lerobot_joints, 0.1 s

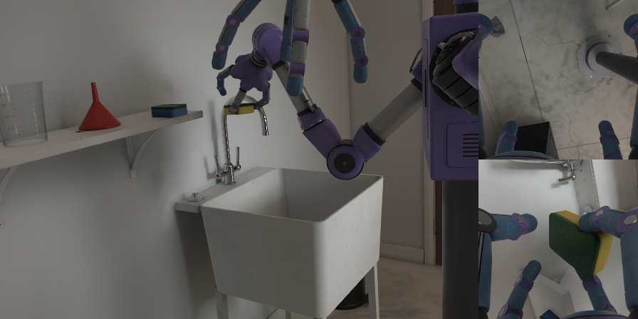R joints 41 -1 114 21 -141 -64, 659 -391 682, 57 -51 -64, 12 82 -56, 79, tips 0 -49 179, 49 0 179, 0 49 179, -50 0 179. L joints 45 111 128 -91 122 -78, 321 368 806, 22 -12 -97, 25 -95 18, 195, tips 0 110 179, 110 0 179, 0 -110 179, -110 0 179. Camera 158 1131 839, 31 -92 -22, -95 -30 -9
{"right_j1.pos": 40.9, "right_j2.pos": -1.0, "right_j3.pos": 114.2, "right_j4.pos": 20.8, "right_j5.pos": -141.3, "right_j6.pos": -64.4, "right_grip.pos": 41, "right_thumb_x.pos": 0.0, "right_thumb_y.pos": -49.4, "right_thumb_z.pos": 178.6, "right_index_x.pos": 49.4, "right_index_y.pos": -0.3, "right_index_z.pos": 179.0, "right_middle_x.pos": -0.5, "right_middle_y.pos": 49.4, "right_middle_z.pos": 178.9, "right_ring_x.pos": -49.8, "right_ring_y.pos": 0.0, "right_ring_z.pos": 178.9, "left_j1.pos": 44.7, "left_j2.pos": 111.3, "left_j3.pos": 128.2, "left_j4.pos": -90.7, "left_j5.pos": 122.0, "left_j6.pos": -78.3, "left_grip.pos": 100, "left_thumb_x.pos": 0.0, "left_thumb_y.pos": 109.8, "left_thumb_z.pos": 178.8, "left_index_x.pos": 109.9, "left_index_y.pos": 0.0, "left_index_z.pos": 178.8, "left_middle_x.pos": 0.0, "left_middle_y.pos": -109.9, "left_middle_z.pos": 178.8, "left_ring_x.pos": -109.9, "left_ring_y.pos": 0.0, "left_ring_z.pos": 178.8}

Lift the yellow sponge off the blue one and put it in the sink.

{"right_j1.pos": 35.4, "right_j2.pos": 1.7, "right_j3.pos": 113.2, "right_j4.pos": 18.6, "right_j5.pos": -137.1, "right_j6.pos": -61.0, "right_grip.pos": 39, "right_thumb_x.pos": 0.0, "right_thumb_y.pos": -49.4, "right_thumb_z.pos": 178.5, "right_index_x.pos": 47.4, "right_index_y.pos": 2.7, "right_index_z.pos": 178.0, "right_middle_x.pos": 1.5, "right_middle_y.pos": 46.7, "right_middle_z.pos": 178.4, "right_ring_x.pos": -49.8, "right_ring_y.pos": 0.0, "right_ring_z.pos": 179.2, "left_j1.pos": 44.6, "left_j2.pos": 111.6, "left_j3.pos": 128.2, "left_j4.pos": -90.5, "left_j5.pos": 121.8, "left_j6.pos": -78.3, "left_grip.pos": 100, "left_thumb_x.pos": 0.0, "left_thumb_y.pos": 109.8, "left_thumb_z.pos": 178.8, "left_index_x.pos": 109.9, "left_index_y.pos": 0.0, "left_index_z.pos": 178.8, "left_middle_x.pos": 0.0, "left_middle_y.pos": -109.9, "left_middle_z.pos": 178.8, "left_ring_x.pos": -109.9, "left_ring_y.pos": 0.0, "left_ring_z.pos": 178.8}
